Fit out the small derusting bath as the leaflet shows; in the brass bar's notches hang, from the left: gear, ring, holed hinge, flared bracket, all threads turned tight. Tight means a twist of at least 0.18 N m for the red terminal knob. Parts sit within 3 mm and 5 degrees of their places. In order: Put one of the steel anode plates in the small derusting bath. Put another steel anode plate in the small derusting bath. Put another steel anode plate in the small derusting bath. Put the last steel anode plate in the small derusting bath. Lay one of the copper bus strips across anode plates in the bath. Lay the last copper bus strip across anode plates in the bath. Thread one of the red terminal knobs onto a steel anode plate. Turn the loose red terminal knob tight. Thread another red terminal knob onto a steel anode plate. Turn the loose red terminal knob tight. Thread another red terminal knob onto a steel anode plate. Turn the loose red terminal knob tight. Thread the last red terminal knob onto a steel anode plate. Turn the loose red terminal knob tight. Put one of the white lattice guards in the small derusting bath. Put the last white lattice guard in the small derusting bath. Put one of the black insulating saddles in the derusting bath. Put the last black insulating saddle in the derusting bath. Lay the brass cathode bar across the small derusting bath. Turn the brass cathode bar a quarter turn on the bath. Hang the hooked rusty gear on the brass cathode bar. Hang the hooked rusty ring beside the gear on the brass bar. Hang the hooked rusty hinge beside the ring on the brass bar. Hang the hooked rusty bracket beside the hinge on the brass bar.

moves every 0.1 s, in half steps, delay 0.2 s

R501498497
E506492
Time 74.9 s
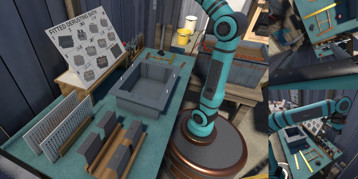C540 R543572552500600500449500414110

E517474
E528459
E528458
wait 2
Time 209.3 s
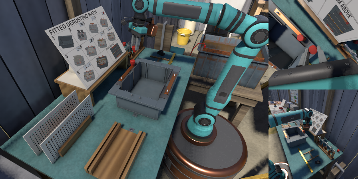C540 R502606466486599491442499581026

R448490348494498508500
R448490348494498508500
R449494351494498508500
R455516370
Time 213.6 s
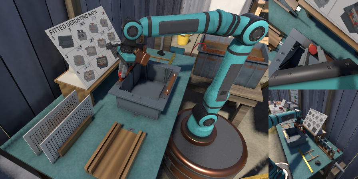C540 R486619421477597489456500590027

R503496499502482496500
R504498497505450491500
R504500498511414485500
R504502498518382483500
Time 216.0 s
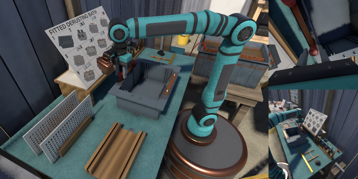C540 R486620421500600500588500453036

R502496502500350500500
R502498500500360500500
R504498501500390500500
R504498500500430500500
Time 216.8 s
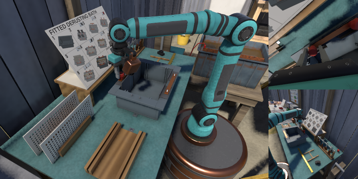C540 R486620421499600500570500572036

hold
hold
R501496501500500500463
hold
hold
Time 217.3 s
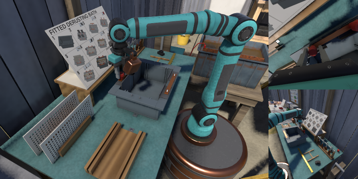C540 R486620421500600500568500573036

hold
R504496502500524500500
R504496502500566500500
R504496501500608500500
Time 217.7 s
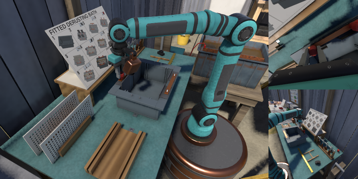C540 R486620420500600500568500573026

R503496503500636500500
R503496502500648500500
R504496502500652500500
R504496503500652500500
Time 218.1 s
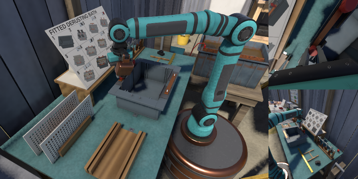C540 R486620420500600500595500530026

R504496502500652500500
R505496503500654500500
R503496503500654500500
R504496502500654500500
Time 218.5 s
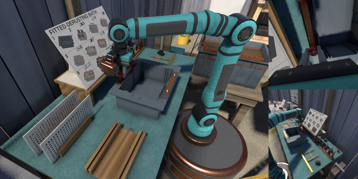C540 R486620420500600500588500453026

R503496503500654500500
R503496502500654500500
R504496502500654500500
R504496503500654500500
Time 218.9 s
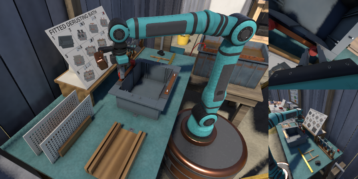C540 R486620420500600500528500404026

R504496502500654502500
R505496503500652502500
R503496503501652502500
R504496502500652500500
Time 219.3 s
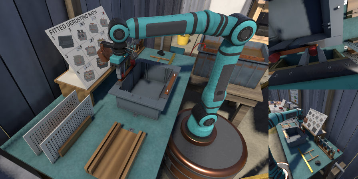C540 R486620420500600500451500413026

R503496503500654500500
R503496502500654500500
R504496501500654500500
R504496503500654500500
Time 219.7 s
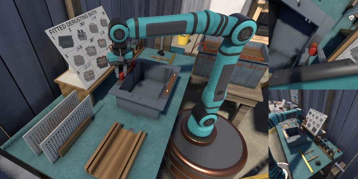C540 R486620420500600500404500473026

R504496502500654500500
R503496503500654500500
R503496503500652500500
R504496502500628500500
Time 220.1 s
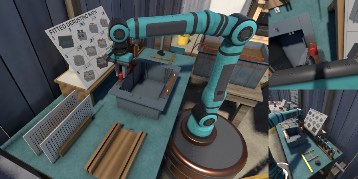C540 R486620420500600500414500551026

R503496503500586500500
R503496502500546500500
hold
hold
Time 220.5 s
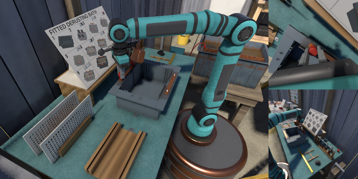C540 R486620420500600500460500592026

hold
hold
R503496503502500501510
hold
R504496501
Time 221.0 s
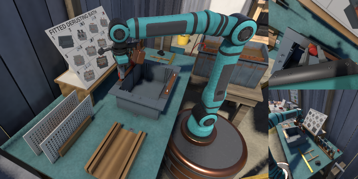C540 R486620420500600500465500594026

R503496499500500500500
R503496499500476500500
R502496501500430500500
R504498501500388500500
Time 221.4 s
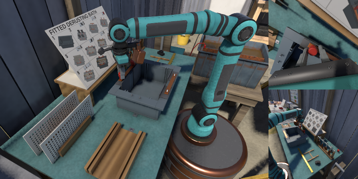C540 R486620421500600500465500594036

R504498502500358500500
R504498501500346500500
R503498500500342500500
R503498501500342500500
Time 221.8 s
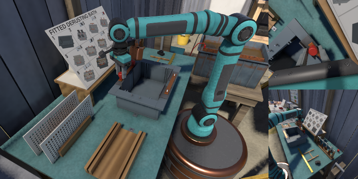C540 R486620421500600500428500569036

R503498501500342500500
R502496502500342500500
R504496500500340500500
R502496501500340500500
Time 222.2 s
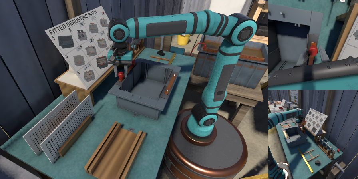C540 R486620421500600500400500494036

R503498499500340500500
R503498500499340502500
R503498500498342501500
R503498501498342501500
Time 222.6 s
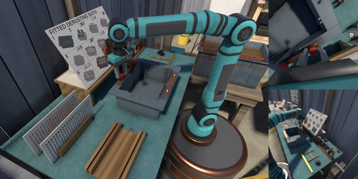C540 R486620421501600500437501422036

R502496501500342500500
R502498502500340500500
R504496501500340500500
R504498501500340500500
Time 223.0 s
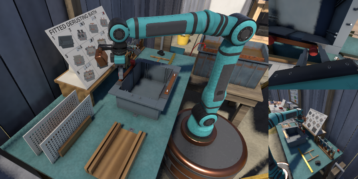C540 R486620421500600500515500401036

R504496500500340500500
R503498500500342500500
R503498501500342500500
R503498501499342498500
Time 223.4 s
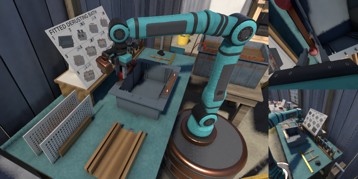C540 R486620421500600501583500445036

R502498502500340498500
R502496502500356498500
R502496500500382500500
R502496501500418500500
